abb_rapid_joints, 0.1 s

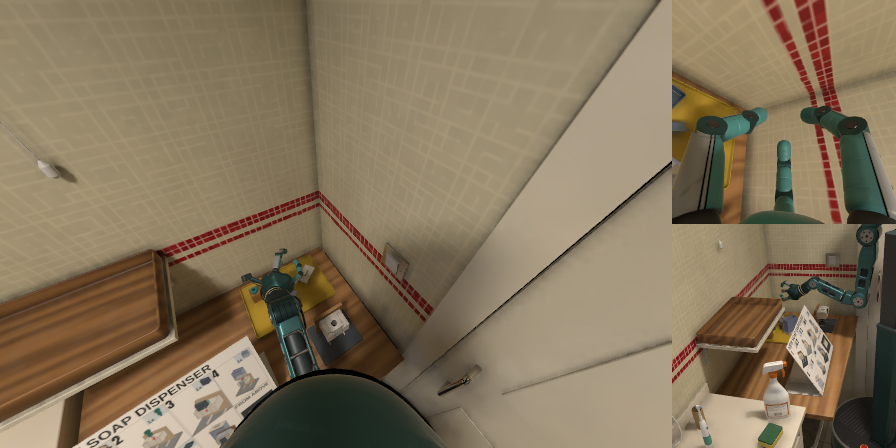R joints -25 0 112 9 -56 58, 563 161 258, 97 -7 -22, 8 -80 59, 46, tips 0 -32 153, 27 16 153, -27 16 153. Torso joints 811. Base. Camera 111 -1 888, 70 -1 -71, -2 -100 0
MoveAbsJ [-24.6,0.0,112.4,8.9,-56.5,58.2], vmax, fine, tool0;
g_MoveTo 46.2;
Set_thumb [0.0,-31.5,152.7];
Set_index [27.1,15.7,152.9];
Set_middle [-27.1,15.7,152.9];
Set_torso [810.9];
Set_base [0.0,0.0,0.0];

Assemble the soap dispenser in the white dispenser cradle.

MoveAbsJ [-23.7,-0.2,108.4,9.3,-54.1,41.1], vmax, fine, tool0;
g_MoveTo 46.6;
Set_index [27.6,15.5,152.9];
Set_middle [-27.6,15.5,153.0];
